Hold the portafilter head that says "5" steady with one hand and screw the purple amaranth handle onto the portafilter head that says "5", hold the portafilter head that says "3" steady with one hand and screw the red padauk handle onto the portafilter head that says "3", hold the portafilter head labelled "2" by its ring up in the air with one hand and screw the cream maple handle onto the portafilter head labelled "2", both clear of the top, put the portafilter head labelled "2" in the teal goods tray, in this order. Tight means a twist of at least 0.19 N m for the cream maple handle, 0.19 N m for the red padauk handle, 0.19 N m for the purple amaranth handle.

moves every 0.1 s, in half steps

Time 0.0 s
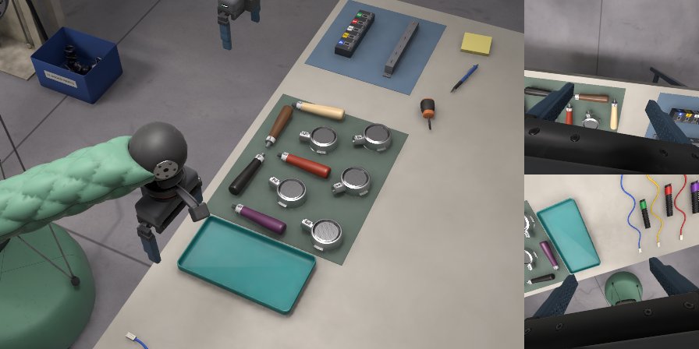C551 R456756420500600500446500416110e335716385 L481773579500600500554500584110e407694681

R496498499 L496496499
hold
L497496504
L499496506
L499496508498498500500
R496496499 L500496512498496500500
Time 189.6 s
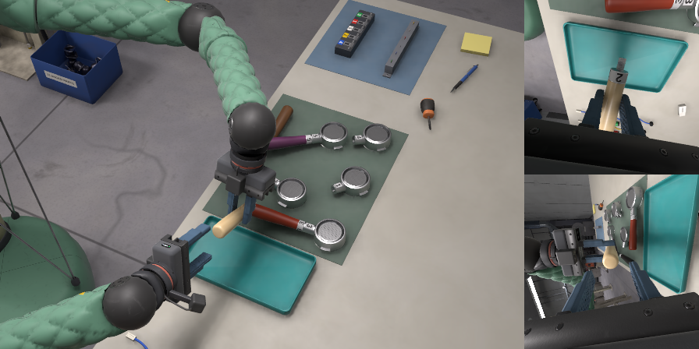C551 R467780433551534579497592462054e316793377 L481791455484595474584500446025e454771587

L493496493498504500500
hold
L498496502
hold
R498496500
hold
L498496500
hold
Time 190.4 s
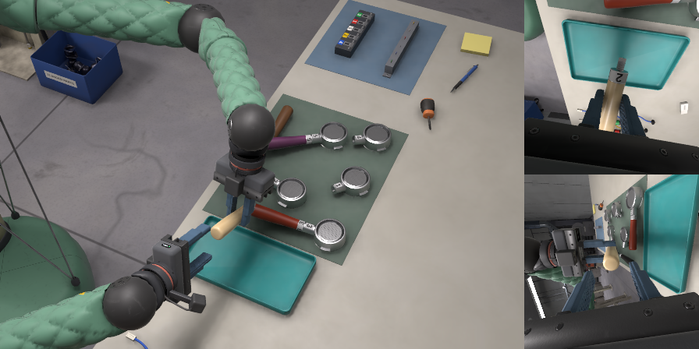C551 R467780433551534579497592462054e316793377 L480791454483595474584500446025e454771586

R500496502
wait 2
R498498502 L498496502
hold
R499498504
R503500509
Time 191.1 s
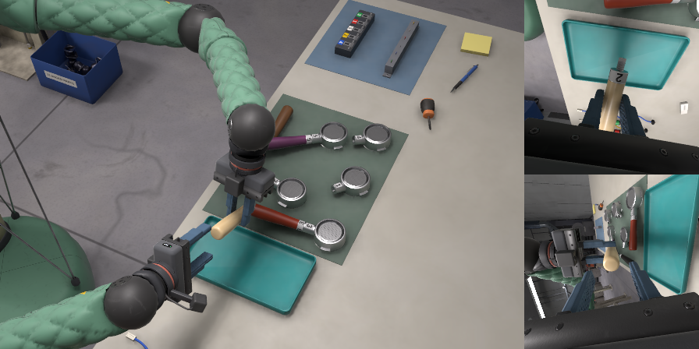C551 R467780434551534579497592462054e317793377 L480791454483595474584500446025e454771586

R512506524
R525514545
R534522559
R536524559 L500496502
R530518550
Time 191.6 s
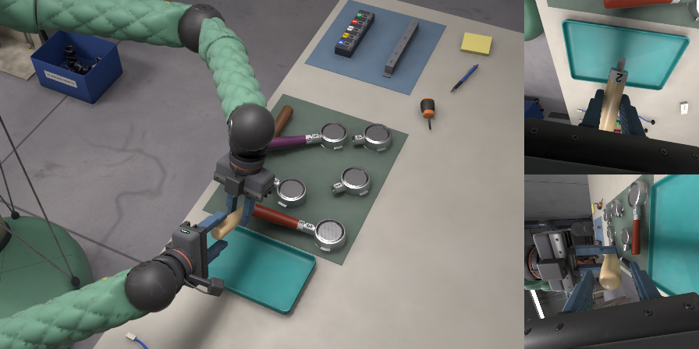C551 R475785446551534579497592462054e325796383 L480791454483595474584500446025e454771586

R518508527
R506502513
R497498504498500500500 L496496499
hold
hold
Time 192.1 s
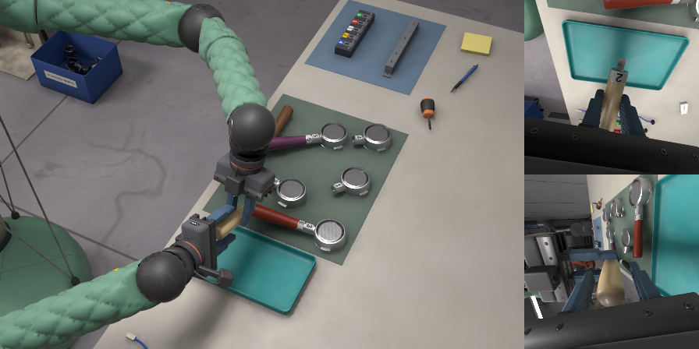C551 R477787450551535579497592461054e327796385 L480791454483595474584500446025e454771586

R498496500500500500460
R498496500500500500460
R496496499500500500460
R496496499500500500460
R496496499500500500471
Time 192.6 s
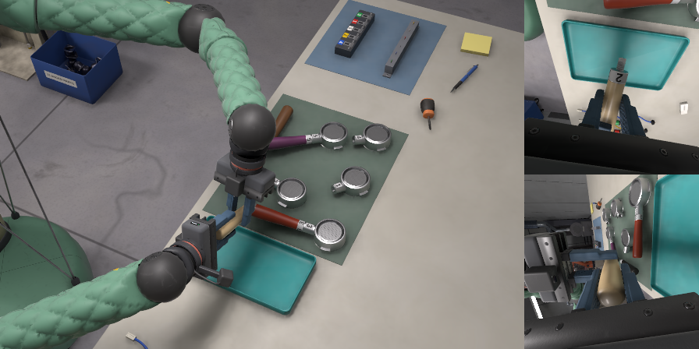C551 R477787450551535579497592461029e327796385 L481791454483595474584500446025e454771586

hold
R498496500
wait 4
L496496501500500498535
hold
hold
hold
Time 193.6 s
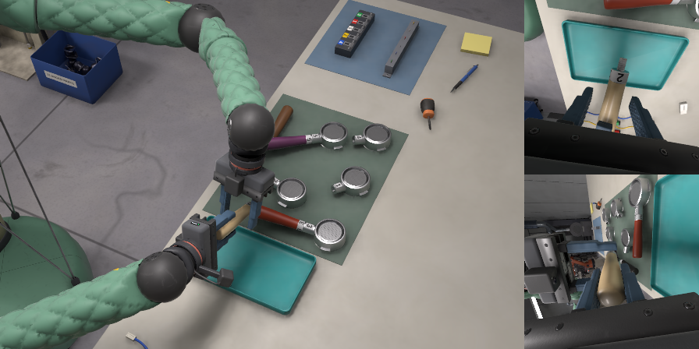C551 R478787450551535579497592461029e328796385 L480791454484595474584499446060e454771586

hold
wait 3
L500486502
L501472506500500500534
L506460513500498500500e501484492
L512458522502492502500e502480498
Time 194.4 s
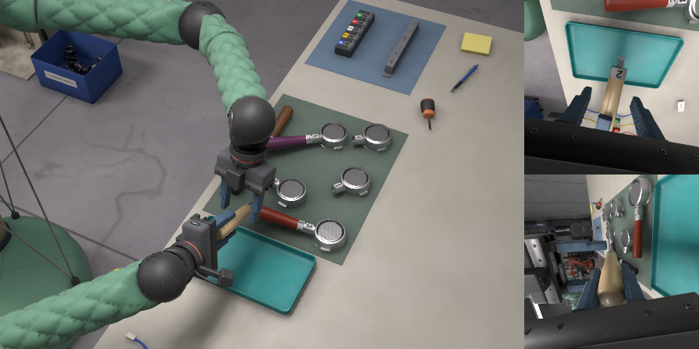C551 R478787450551535579497592461029e328796385 L482787456484595474584499446061e454768587

L522468536503470505500e502490513
L534484551505448507500e501500531
L546494571510424512500e500498545
L553498582514408513500e500494545
L559498590518400511500e498492544
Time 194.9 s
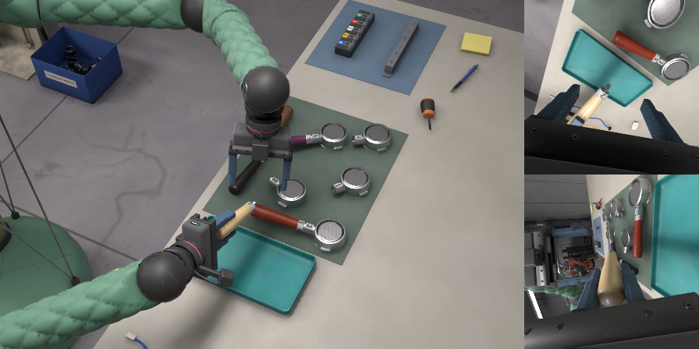C551 R478787450551535579497592461029e328796385 L492783472491596474600509500094e455765600

L559502592523396510500e498492534
L556522589525396508500e498498524
L551550582527402507500e498508512
L536578561526420504500e498518498
L521596540522438502500
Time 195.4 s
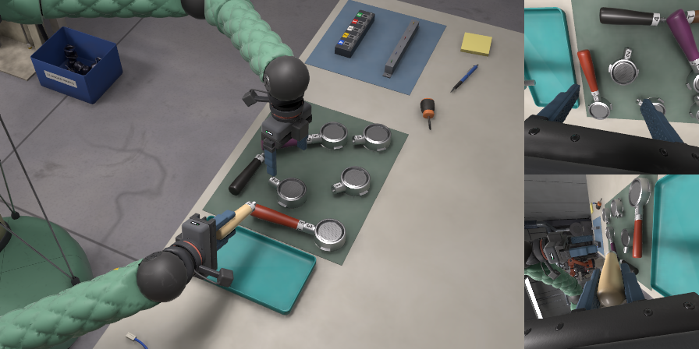C551 R478787450551535579497592461029e328796385 L507794494500600493559506580094e454765610

R496496499 L508602522514462500500
L501594508506484501500
L496566501502496500500
L496538499
L496512499
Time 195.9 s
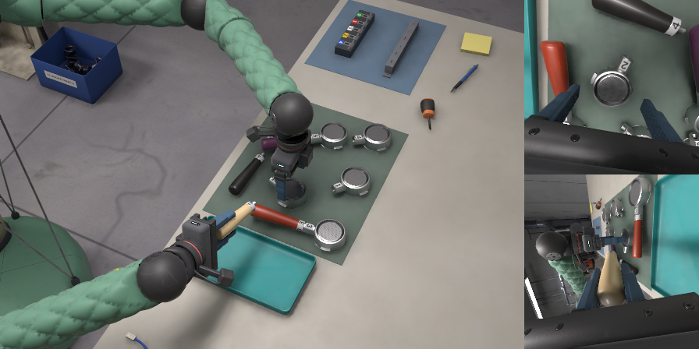C551 R478787450551535579497592461029e327796385 L508816498499600500543500590094e452773611

hold
R498496500
hold
hold
L498502500
L498510500500498498500
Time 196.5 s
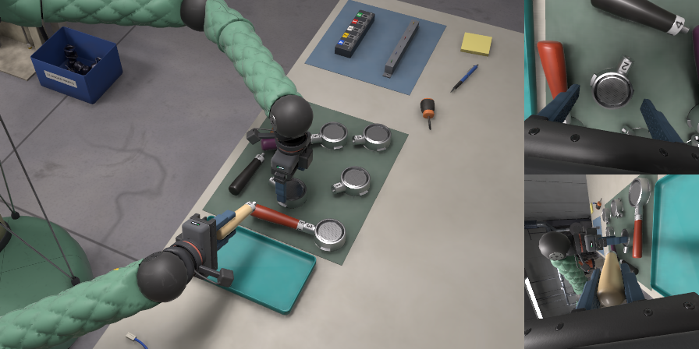C551 R478787450551535579497592461029e328796385 L508817498500600500543500590094e452774611

L498526500e501508484
R496496499 L498536500e499516484
L500530500e499516482
L498518500e499514482
hold
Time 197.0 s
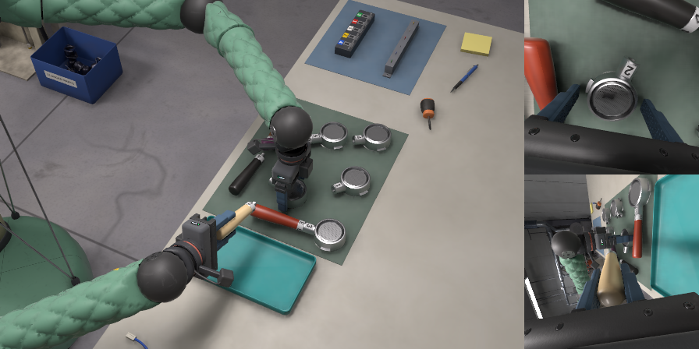C551 R478787450551535579497592461029e327796385 L509825497500600500543500590094e452776611

hold
hold
L498496500500500500460
L498498500500500500460
L496498499500500500460
L496496499500500500460
